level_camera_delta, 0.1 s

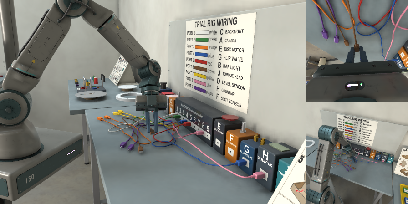R -2 317 883, 5 87 -49, 100 0 10, 15. Base. Camera 1237, 0 24 97, 100 0 0

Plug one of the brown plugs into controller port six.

R513493512499474499485 B500500500
